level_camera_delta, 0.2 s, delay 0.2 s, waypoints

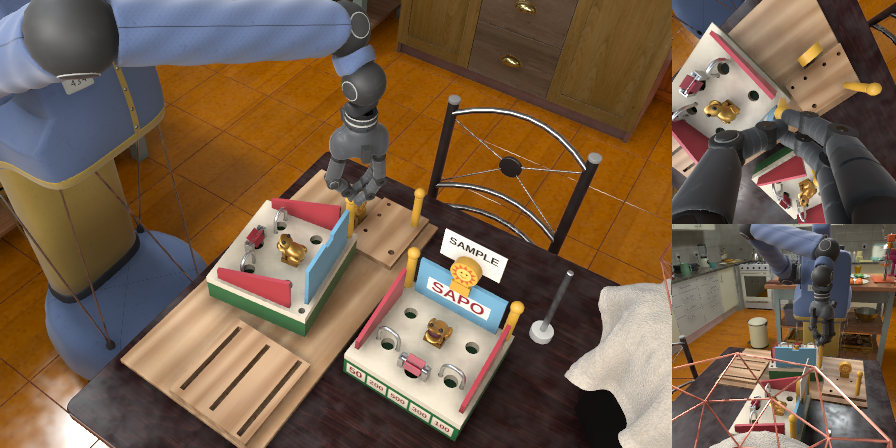R 70 917 923, 0 100 0, 96 0 27, 0, tips 0 -6 174, 15 6 176, -15 3 177. Base. Camera 1139, 3 74 67, 100 -3 0

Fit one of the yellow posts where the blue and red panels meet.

R500522498499500501500t500503500i500498501m500497500 B499501500
